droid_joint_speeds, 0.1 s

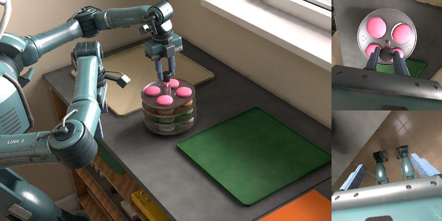R joints 100 16 -78 107 -77 101 -87, 353 0 994, 0 0 -100, 0 -100 0, 110. L joints 89 48 -73 82 -92 105 156, 523 298 957, 0 -1 -100, 85 53 -1, 32. Torso joints 310. Base. Camera 619 -1212 1824, -6 83 -55, 100 1 -9

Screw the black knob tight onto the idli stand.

[0.00, 0.00, 0.00, -0.01, 0.00, 0.00, 0.00, 0.00, 0.00, -0.01, -0.01, -0.01, 0.00, -0.01, 0.00, 1.00, -0.001, 0.000, 0.000, 0.00]
